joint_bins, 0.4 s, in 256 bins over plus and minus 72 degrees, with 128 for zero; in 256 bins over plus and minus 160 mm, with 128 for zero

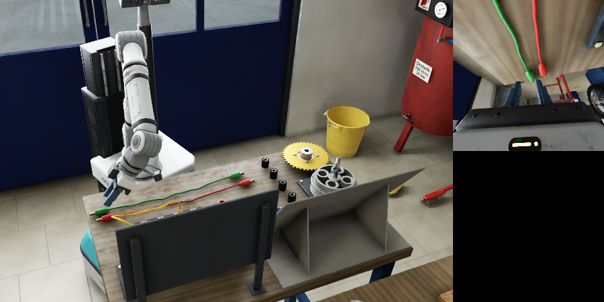R joints 28 6 114 -38 67 -70, 366 -307 55, -28 -50 -82, 86 -51 1, 31. Torso joints 301. Base. Camera 1393 -790 1030, -59 55 -59, 67 74 3

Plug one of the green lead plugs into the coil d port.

129 127 134 117 120 125 73 128 128 128 128
